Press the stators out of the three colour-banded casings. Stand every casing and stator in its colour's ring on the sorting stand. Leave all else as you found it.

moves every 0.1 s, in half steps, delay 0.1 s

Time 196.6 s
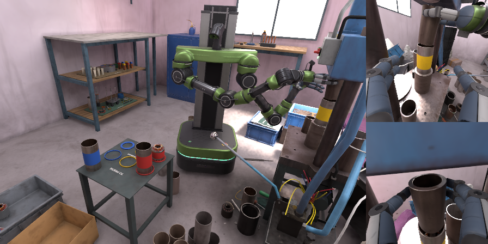C526 R690559511587493450450500413062t500463645i512542646m488542646e574610565 L691585554501507400400499499110t500564645i512437647m488437647e671659609

R494504506
R491502508499500498500
R492500505501500502500
R493496504503500505500
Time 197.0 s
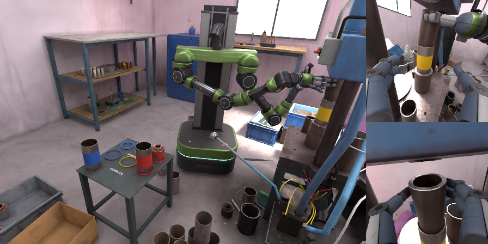C526 R689561512586491450450500413062t500463645i512542646m488542646e573613566 L691585554501507400400499499110t500564645i512437647m488437647e671659609

R500496500507500512500
R506496499509500518500
R511500495511500521500
R513502494510500520500
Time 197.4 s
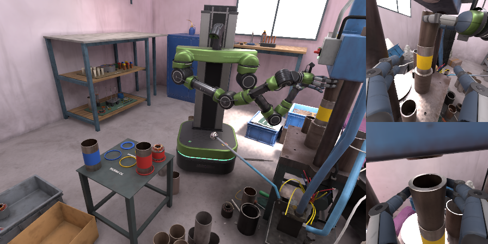C526 R690562511587499450450500413062t500463645i512542646m488542646e573611565 L691585554501507400400499499110t500564645i512437647m488437647e671659609

hold
hold
R499492503501500502500
R498492504
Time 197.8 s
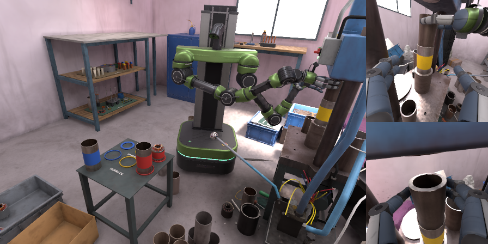C526 R692564510587508450450500413062t500463645i512542646m488542646e574606565 L691585554501507400400499499110t500564645i512437647m488437647e671659609

hold
hold
R498510501499500503500
R500526500
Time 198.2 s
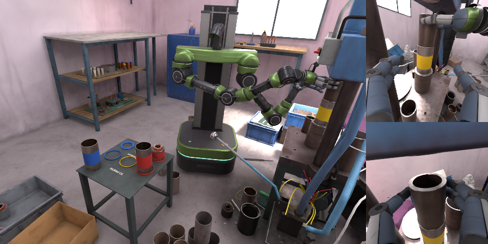C526 R692564510586508451450501413062t500463645i512542646m488542646e575605565 L691585554501507400400499499110t500564645i512437647m488437647e671659609

R500546500
R498554501501500502500
R498548504
R496540505
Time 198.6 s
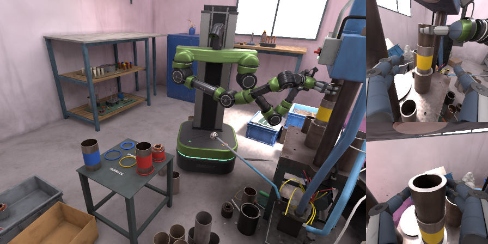C526 R692572510586510451450500413062t500463645i512542646m488542646e574609565 L691585554501507400400499499110t500564645i512437647m488437647e671659609

R496528505
R498524504t500527493i500476496m500476496
Rt500509499i500492500m500492500
R497504502t500499500i500501500m500501500
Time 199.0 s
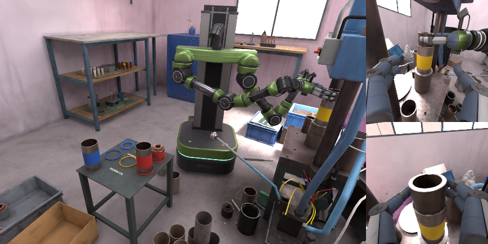C526 R692578510586511451450500413062t500462645i512542646m488542646e573614566 L691585554501507400400499499110t500564645i512437647m488437647e671659609

R497498502t500498500i500502500m500502500
Rt500497500i500503500m500503500
Rt500497500i500504500m500504500
Rt500492500i500505500m500505500
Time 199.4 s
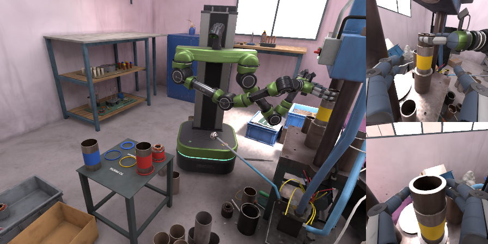C526 R692578510586510451450500413068t500459645i512544646m488545647e573614566 L691585554501507400400500499110t500564645i512437647m488437647e671659609

Rt500494501i500502500m500502500
Ri500499500m500499500
hold
Ri500499500
hold
